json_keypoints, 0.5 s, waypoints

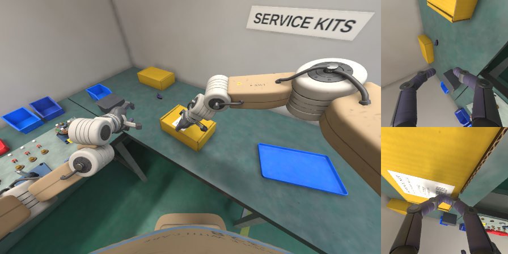R 514 53 886, 43 40 -81, -83 52 -19, 0, tips 0 -8 145, 0 3 144. L 507 252 962, 85 2 -52, -52 20 -83, 35, tips 0 26 146, 0 -26 147. Base. Head 0 48. Camera 102 1 1331, 67 0 -75, 0 -100 0
{"right": {"points": [462.0, 4.9, 982.8, 522.3, 47.9, 887.9, 505.6, 58.2, 884.0], "thumb": [0.0, -8.3, 145.2], "index": [0.0, 2.8, 144.2]}, "left": {"points": [404.9, 250.0, 1024.5, 492.8, 258.1, 938.7, 521.4, 246.8, 984.8], "thumb": [0.0, 26.2, 145.8], "index": [0.0, -25.9, 146.7]}, "base": [0.0, 0.0, 0.000], "head": [-0.002, 0.839]}

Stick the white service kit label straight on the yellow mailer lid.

{"right": {"points": [454.7, -4.0, 1010.2, 525.9, 32.1, 917.5, 486.4, 56.5, 908.7], "thumb": [0.0, -27.8, 145.8], "index": [0.0, 26.5, 146.8]}, "left": {"points": [405.5, 250.7, 1024.3, 493.4, 258.6, 938.2, 522.1, 247.3, 984.6], "thumb": [0.0, 26.3, 145.8], "index": [0.0, -26.2, 146.4]}}
